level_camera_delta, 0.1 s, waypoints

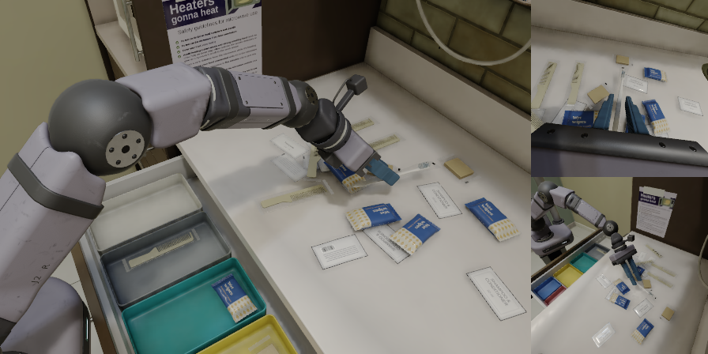R 234 555 560, 69 70 18, 36 -12 -92, 27. Camera 1514, 0 71 70, 100 -1 0

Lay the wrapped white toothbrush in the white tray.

R481469501500500500498
